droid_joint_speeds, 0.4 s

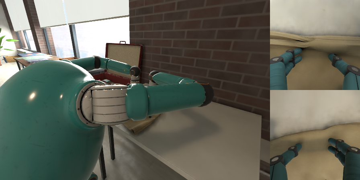R joints 102 53 -72 104 86 -87 -106, 491 -95 104, 0 1 -100, -100 1 0, 69, tips 0 -44 145, 12 42 147, -12 43 146. L joints 109 49 -81 99 -91 82 72, 505 73 103, 0 0 -100, 100 -2 0, 69, tips 0 44 145, 12 -43 147, -12 -43 147. Torso joints 380. Base. Camera -105 -503 552, 67 64 -38, 69 -73 0

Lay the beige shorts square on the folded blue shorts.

[-0.03, -0.01, -0.01, -0.01, -0.03, 0.02, -0.01, 0.45, 0.000, 0.000, 0.000, 0.000, 0.000, 0.000, 0.000, 0.000, 0.000, -0.02, -0.02, -0.01, -0.02, -0.02, -0.02, -0.01, 0.45, 0.000, 0.000, 0.000, 0.000, 0.000, 0.000, 0.000, 0.000, 0.000, 0.000, 0.000, 0.000, 0.000]
